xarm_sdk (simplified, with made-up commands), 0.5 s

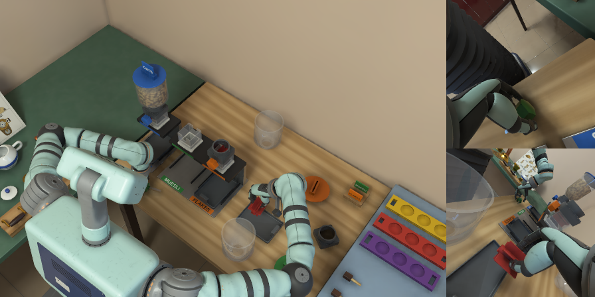R 543 -182 107, 0 0 -100, -2 100 0, 10, tips 13 26 104, 20 49 105, 4 49 105. L 409 211 24, 46 10 -88, 86 19 47, 30, tips 13 -9 105, 13 -67 105, 5 -37 62. Base. Camera -165 -556 1478, 48 35 -80, 58 -81 -1
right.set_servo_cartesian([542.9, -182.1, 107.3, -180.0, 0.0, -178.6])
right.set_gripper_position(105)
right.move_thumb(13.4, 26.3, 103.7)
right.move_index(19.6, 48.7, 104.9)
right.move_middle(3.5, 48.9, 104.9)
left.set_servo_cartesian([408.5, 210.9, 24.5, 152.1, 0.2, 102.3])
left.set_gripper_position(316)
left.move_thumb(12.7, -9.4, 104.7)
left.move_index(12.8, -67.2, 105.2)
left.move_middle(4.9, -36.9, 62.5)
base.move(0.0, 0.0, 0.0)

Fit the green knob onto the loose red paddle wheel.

right.set_servo_cartesian([544.0, -181.7, 106.7, -180.0, -0.1, -178.6])
right.set_gripper_position(0)
right.move_thumb(14.8, 43.4, 97.7)
right.move_index(17.3, 35.1, 99.0)
right.move_middle(3.8, 41.7, 101.7)
left.set_servo_cartesian([410.4, 211.3, 22.3, 151.8, 0.2, 102.4])
left.set_gripper_position(173)
left.move_thumb(12.8, -19.1, 104.8)
left.move_index(12.9, -58.1, 105.1)
left.move_middle(4.9, -36.8, 61.8)
base.move(-0.1, 0.1, 0.0)
